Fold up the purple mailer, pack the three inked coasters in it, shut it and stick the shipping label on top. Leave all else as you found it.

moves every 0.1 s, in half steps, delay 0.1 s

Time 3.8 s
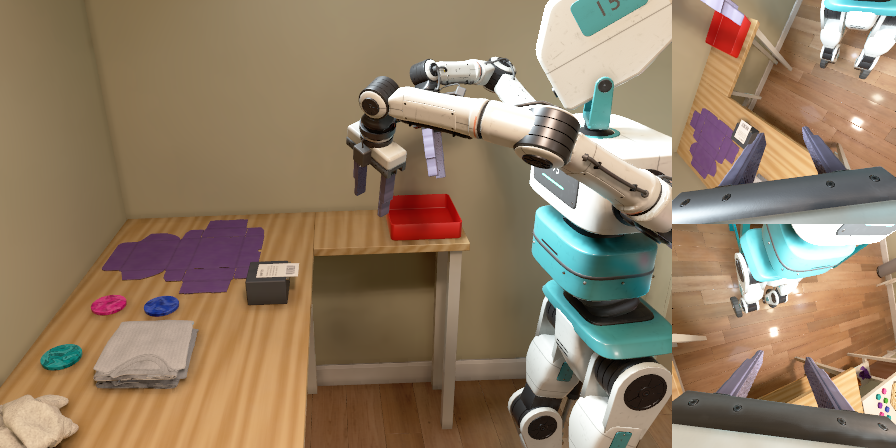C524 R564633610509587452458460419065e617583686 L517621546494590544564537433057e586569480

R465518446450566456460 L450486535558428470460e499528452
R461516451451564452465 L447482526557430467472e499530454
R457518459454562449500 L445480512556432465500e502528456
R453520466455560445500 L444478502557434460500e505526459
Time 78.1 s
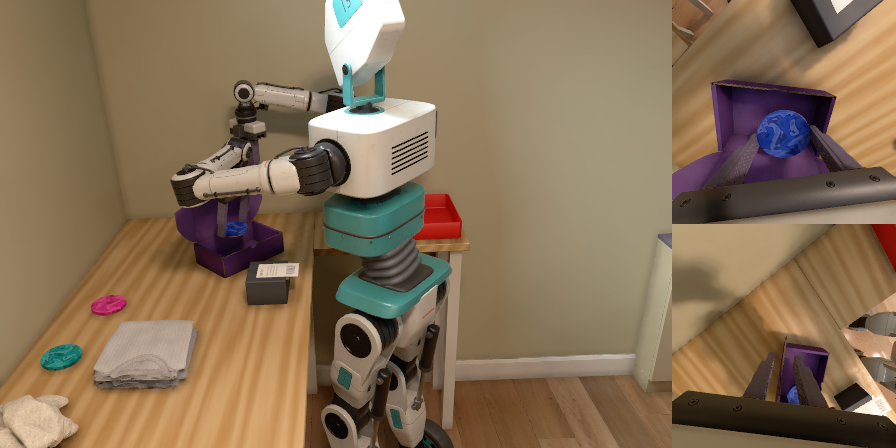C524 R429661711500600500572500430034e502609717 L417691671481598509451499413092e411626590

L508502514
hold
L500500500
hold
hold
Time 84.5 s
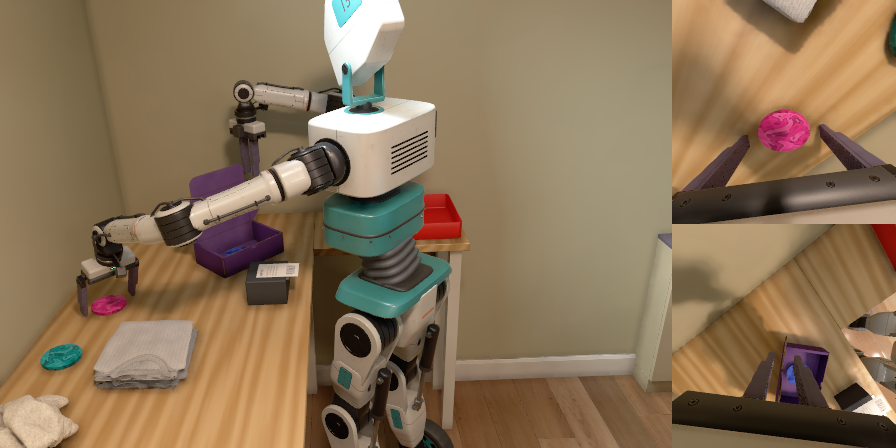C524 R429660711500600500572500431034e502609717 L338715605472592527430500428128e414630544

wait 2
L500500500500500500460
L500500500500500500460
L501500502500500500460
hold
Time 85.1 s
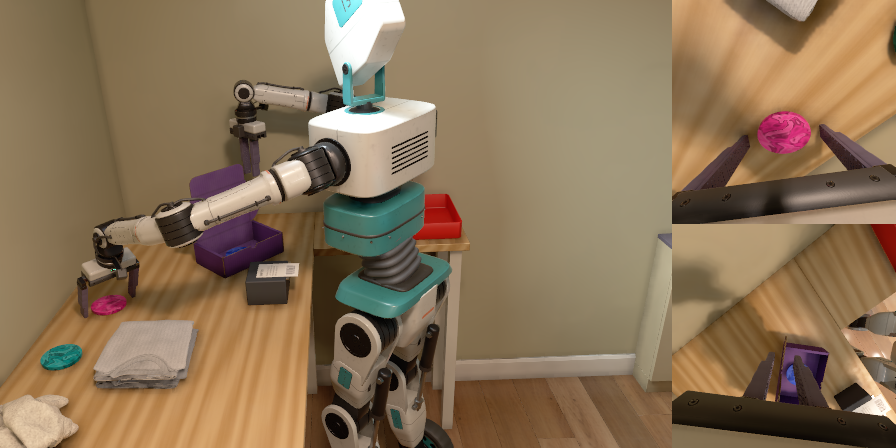C524 R429660711500600500572500431034e502609717 L338716605472592527430500428128e414630544

L500500500
L500500500500500500469
L500500500
hold
hold
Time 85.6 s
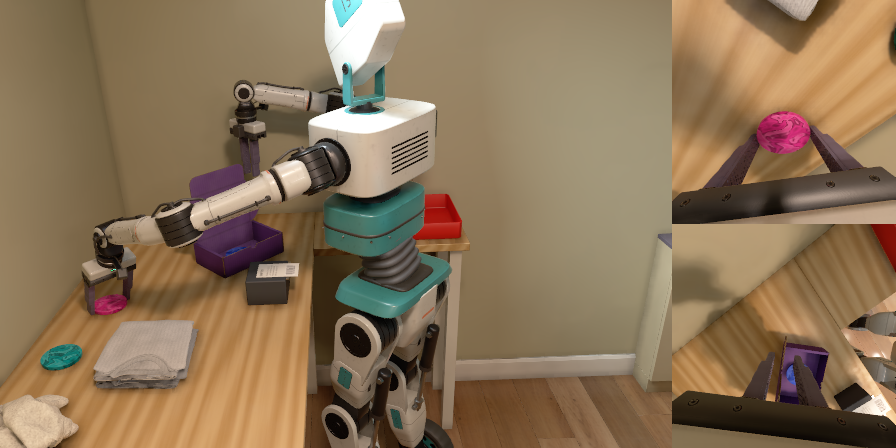C524 R429660711500600500572500431034e502609717 L338716605472592527430500428093e414630544

hold
hold
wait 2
L500492500
L499480498
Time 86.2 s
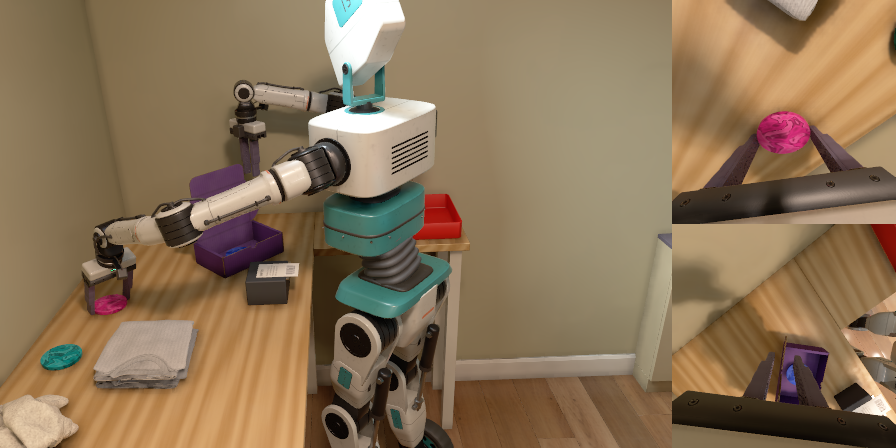C524 R429660711500600500572500431034e502609717 L338716605472592527430500428093e414630544

L505448494
L510422491
L512410490
L510420491
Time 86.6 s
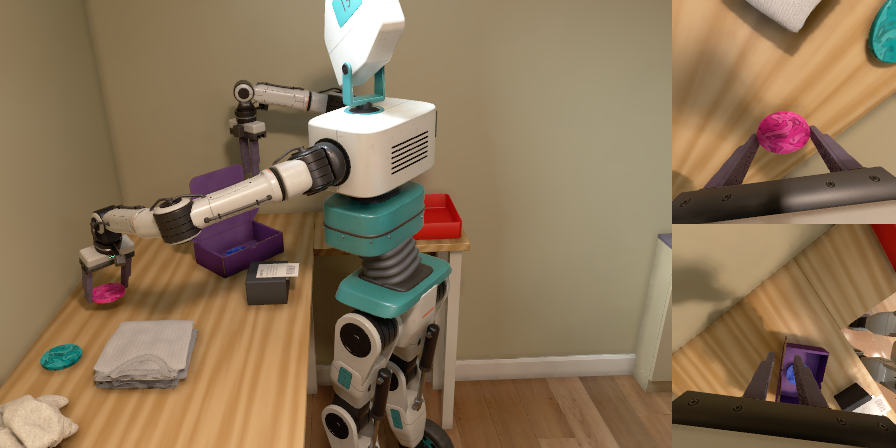C524 R429660711500600500572500431034e502609717 L339703604472592527431500428093e415626540

L505450494
L502478499
L500494500
hold
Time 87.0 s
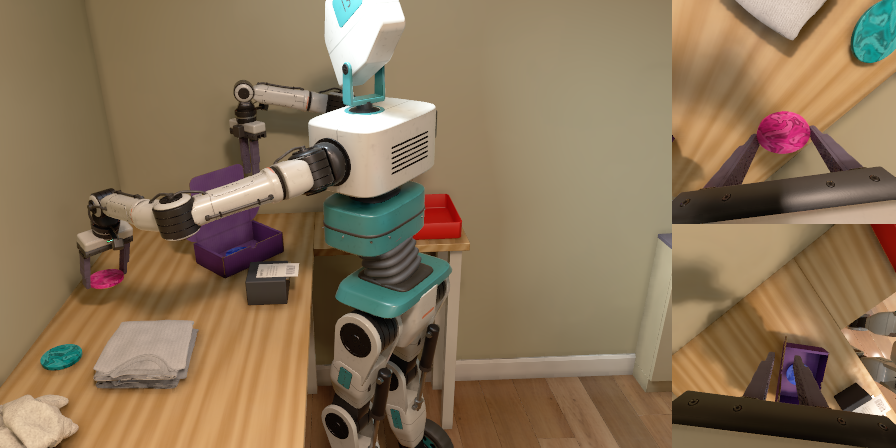C524 R429660711500600500572500431034e502609717 L341694603472592527430500428093e416622536

L500498500
hold
L505498503
L532498509e509488481
L564494519
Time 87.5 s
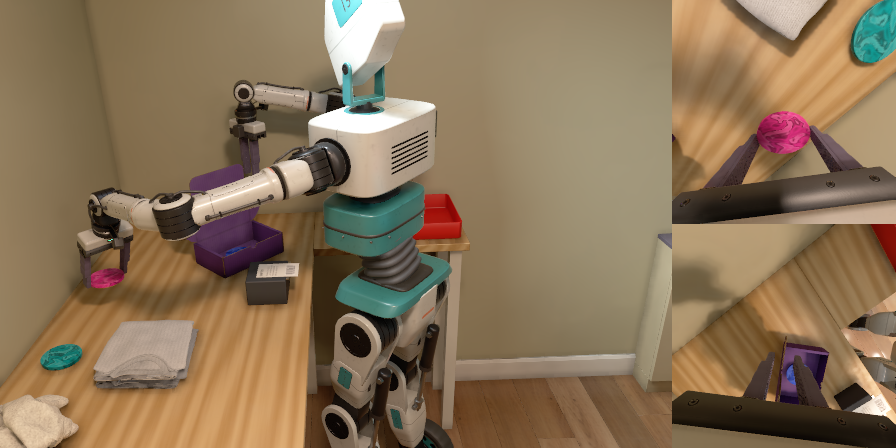C524 R429660711500600500572500431034e502609717 L342693603472592527431500428093e416622536

L594490529
L615490535
L621490537
L621490537
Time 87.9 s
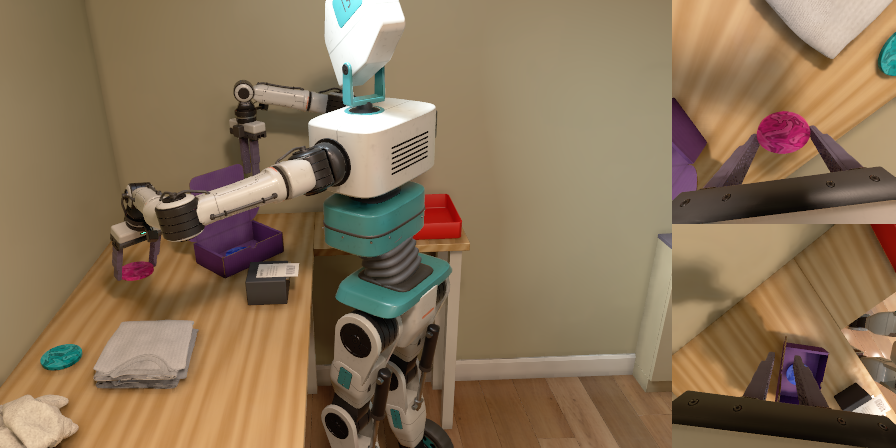C524 R429660711500600500572500431034e502609717 L363691610471592527431499428093e420619528

L621490542
L617490549
L601494568e475510543
L587498589e460516570
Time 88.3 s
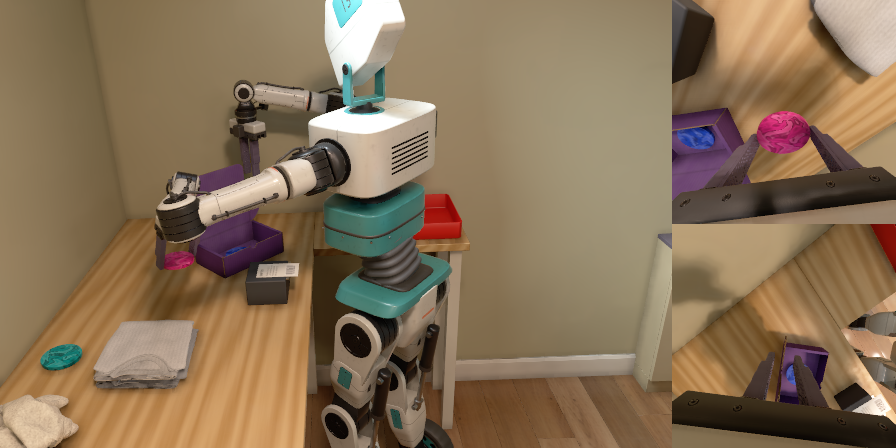C524 R429660711500600500572500431034e502609717 L389689620471592527431500428093e421619527

L578498602
L573500606
L565500608
L558502612502502499500
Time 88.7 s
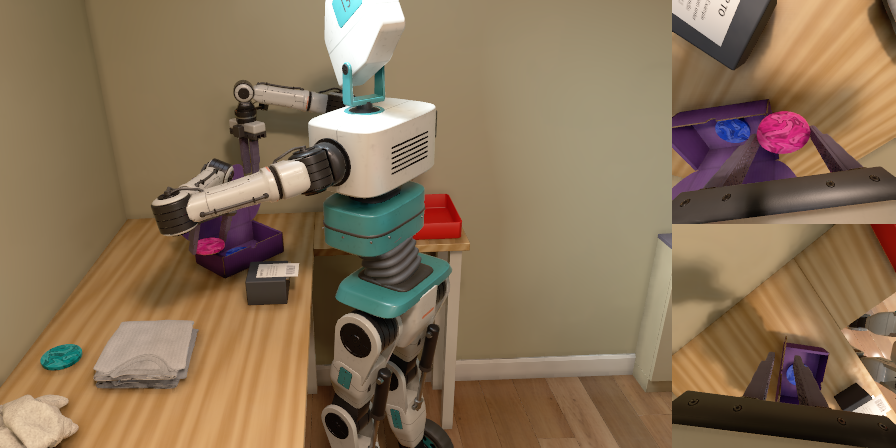C524 R429660711500600500572500431034e502609717 L405689642472592527431500428093e412624546

L553504616e490520630
L546506616e500514627
L538506595e508508606
L529504571
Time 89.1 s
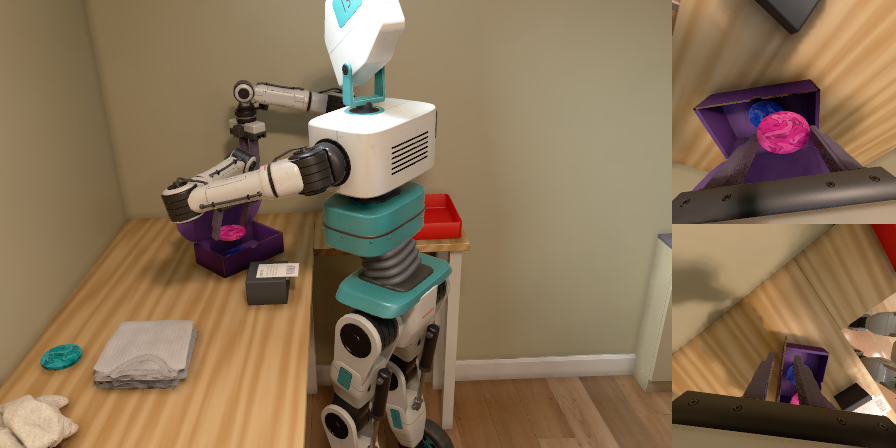C524 R429660711500600500572500431034e502609717 L416691667472592527430500428093e410629575

L516500539
L507500517
hold
hold
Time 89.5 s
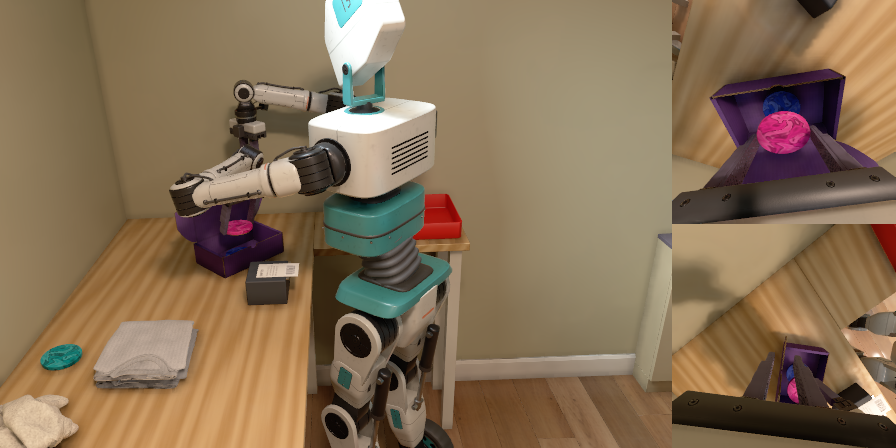C524 R429660711500600500572500431034e502609717 L419691674472592528430500428093e411630585

hold
L501532502
L501564502
L501576504
L501570504
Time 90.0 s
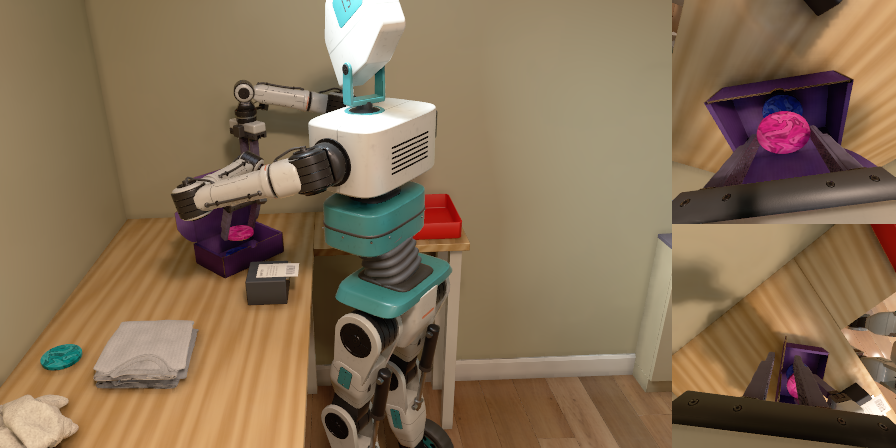C524 R429660711500600500572500431034e502609717 L419698674472592527430500429093e412633585

L501554502
L500532500
L500516500
L500508500500500500519
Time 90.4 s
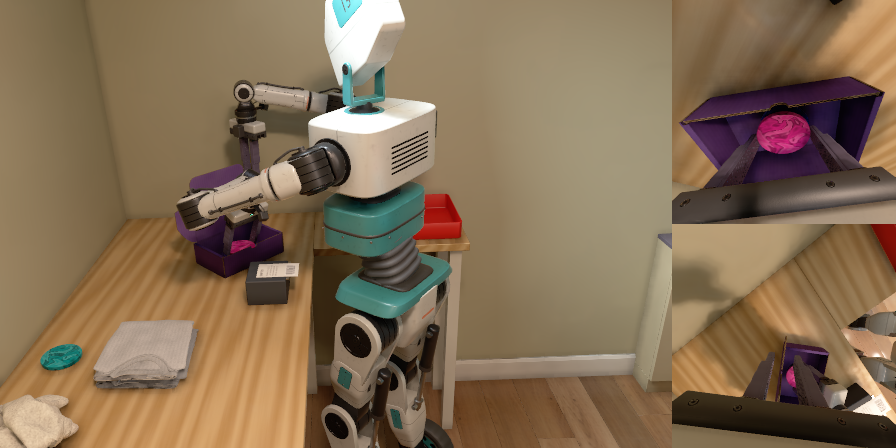C524 R429660711500600500572500431034e502609717 L419710675472592528430500429093e415639586

hold
hold
L500500500
hold
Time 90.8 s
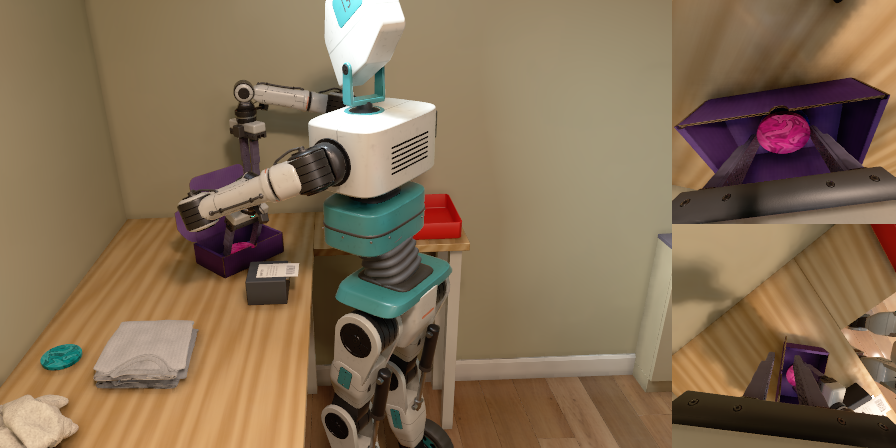C524 R429660711500600500572500431034e502609717 L419711675472592528430500429103e415640586

hold
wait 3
L500494500
L500486500
L500460500e492478502
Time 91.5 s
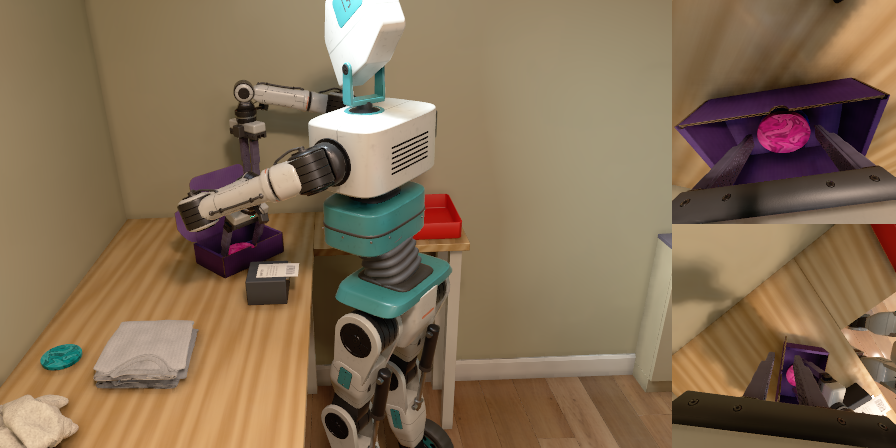C524 R429660711500600500572500431034e502609717 L420711675472592528430501429112e415640586

L497434497498498501516e488466501
L489420482500496500500e484458488
L474424462500492500500
L453450431500484500500
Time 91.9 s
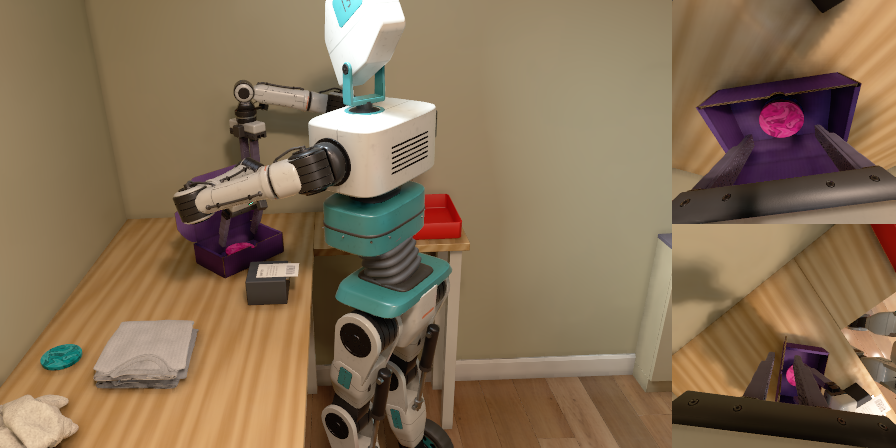C524 R429660711500600500572500431034e502609717 L418698674472592527431500428118e412633584

L435478405500478500500
L427492392500474500500
L426494390498474501500e500478400
L427496392498474501500
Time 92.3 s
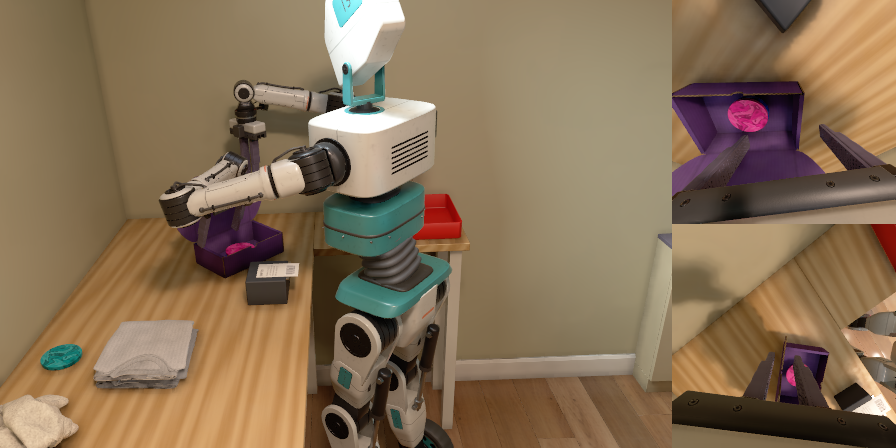C524 R429660711500600500572500431034e502609717 L406691655468592523443501418128e410629566

L427498392499476498500
L426502390499476498500
L426502390498474501500
L427500392498474501500
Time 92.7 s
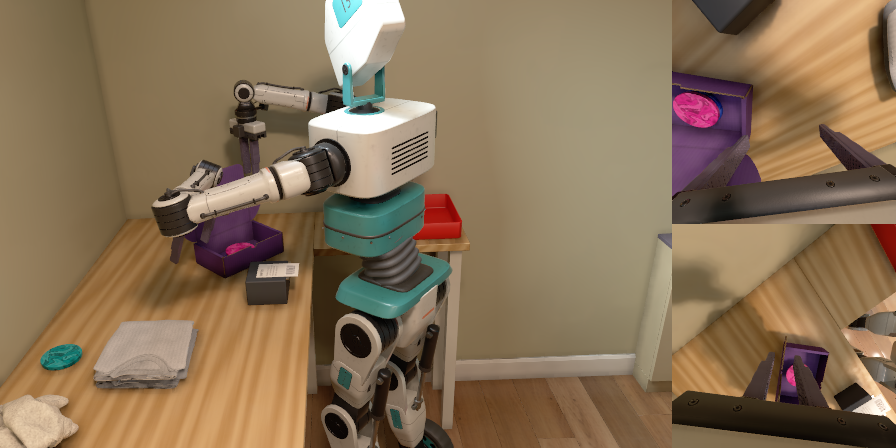C524 R429660711500600500572500431034e502609717 L389690631465592517459501409128e413625544

L427500392500474500500
L427500392500474500500e530472439
L427500392498476501500
L427500392498476501500
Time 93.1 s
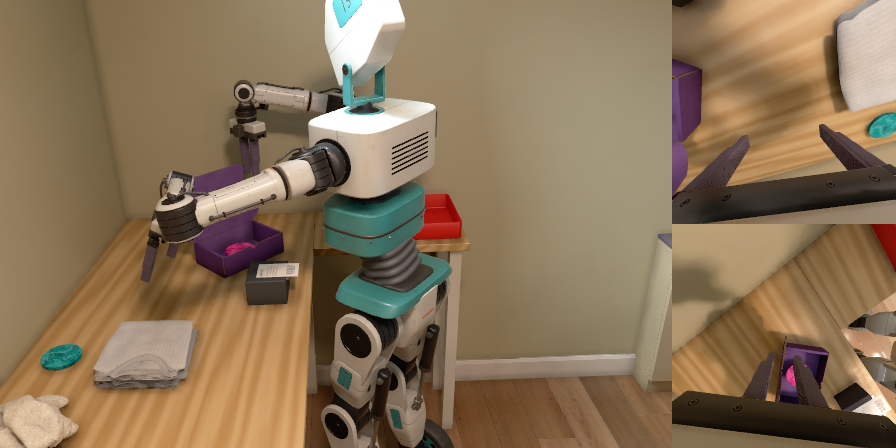C524 R429660711500600500572500431034e502609717 L373691607462592509478501403128e420620529

L429502392498474501500
L427504392501474502500
L427508392501476502500
L429520394498476501500
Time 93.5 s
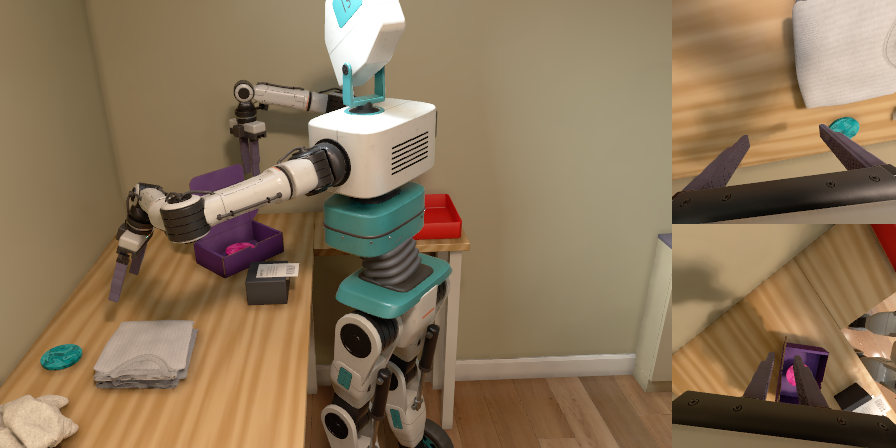C524 R429660711500600500572500431034e502609717 L357691583461592502497501400128e425617521

L430530397498474501500
L430536397500474500500
L433536401500476500500
L444530416499480502500
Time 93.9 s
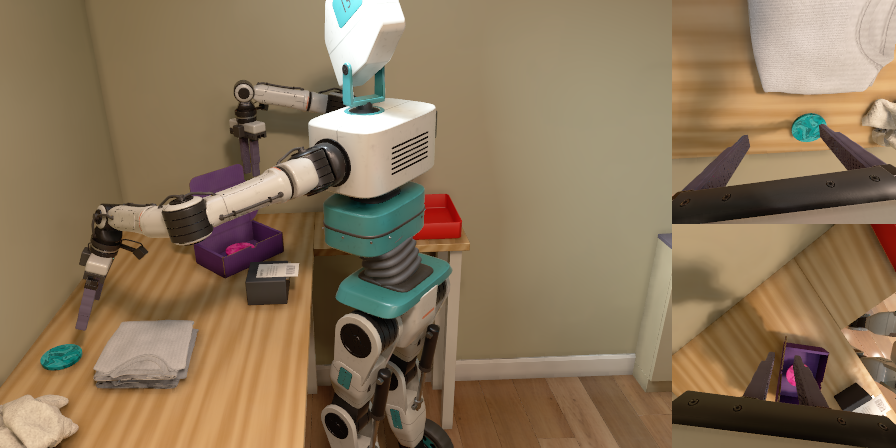C524 R429660711500600500572500431034e502609717 L342697560462592494516500401128e426617520

L457522440499486502500
L476512467498492501500
L490504486
hold
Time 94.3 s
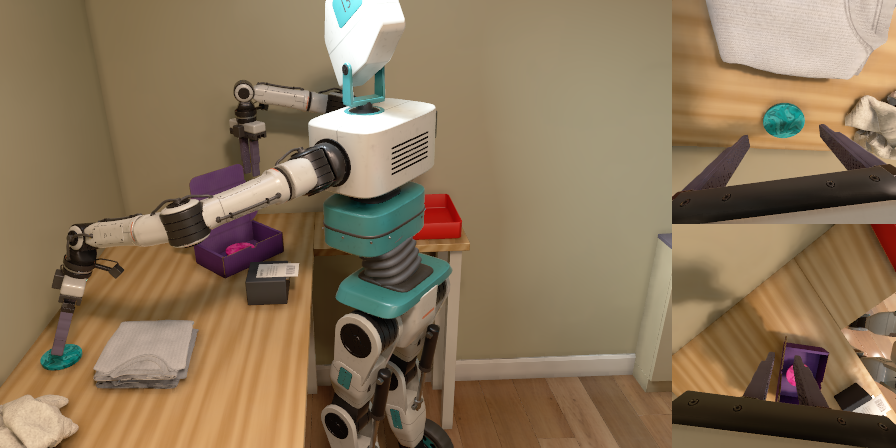C524 R429660711500600500572500431034e502609717 L332702546463592490527500404128e424620523

hold
hold
hold
L491540498e487508518
L483576499
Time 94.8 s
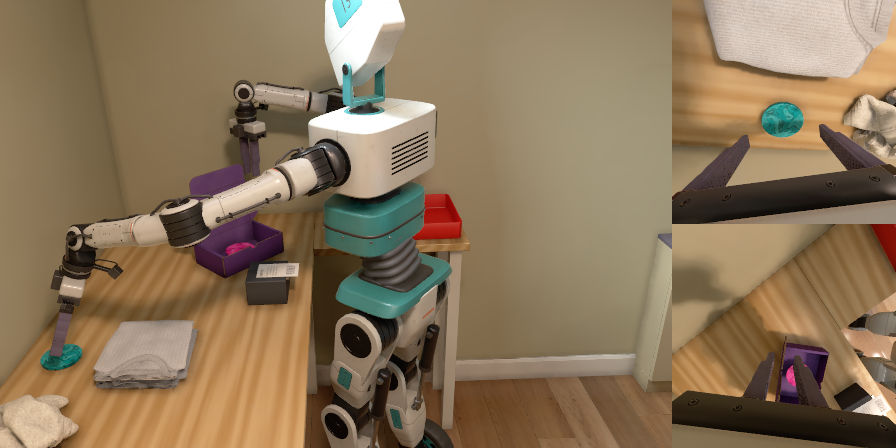C524 R429660711500600500572500431034e502609717 L332702546463592489527500404128e424620523

L485568500
L495540497
L498516499
hold
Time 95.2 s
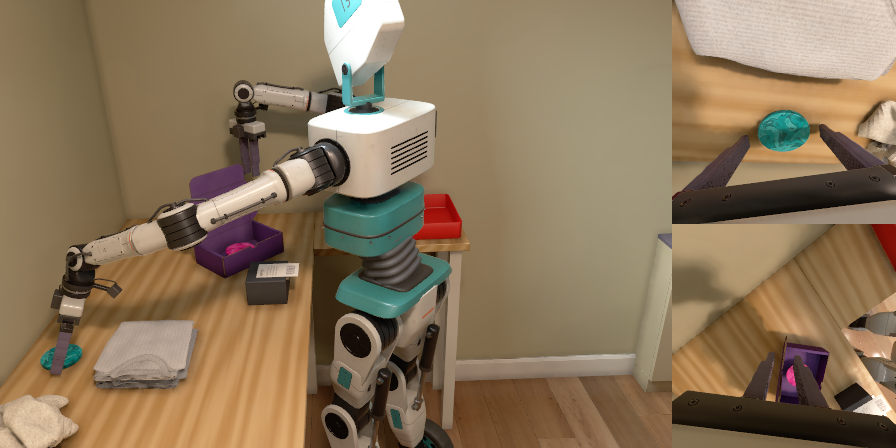C524 R429660711500600500572500431034e502609717 L329715545463592489527500404128e420625529

L500502500
L500500500500500500460
L500500500500500500460
L500500500500500500460
hold
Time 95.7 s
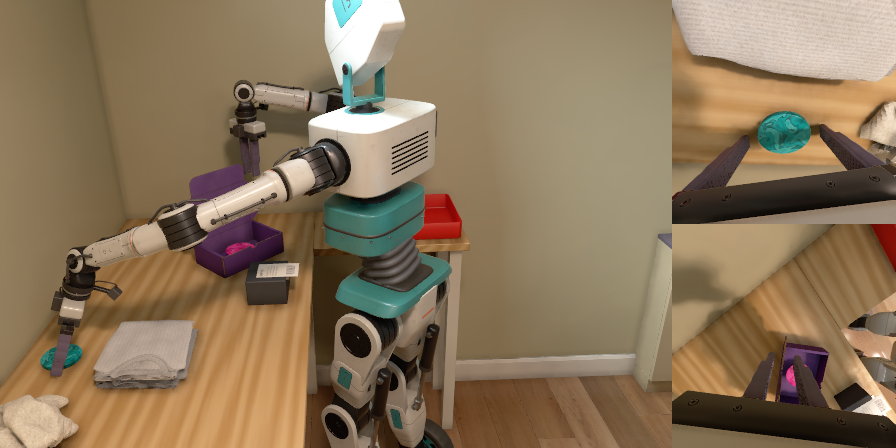C524 R429660711500600500572500431034e502609717 L329716545463592489527500404128e420625530

hold
L500500500500500500469
hold
hold
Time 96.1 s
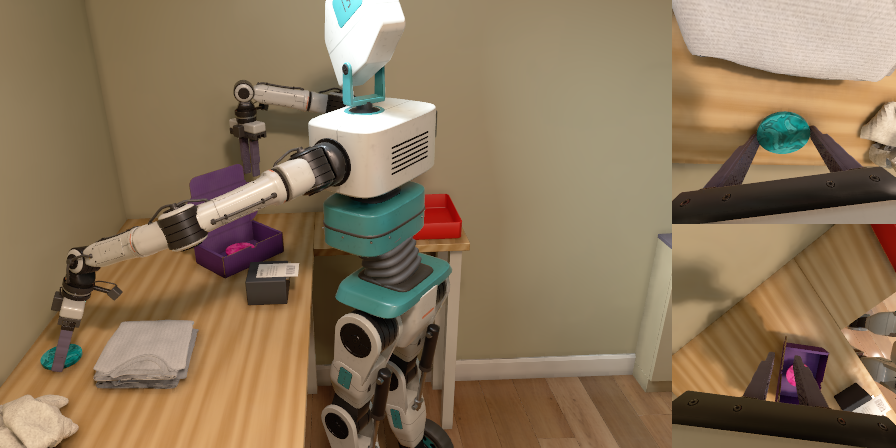C524 R429660711500600500572500431034e502609717 L329716545463592489527500404093e420625530

hold
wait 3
L500498500
L500492500
L500478500
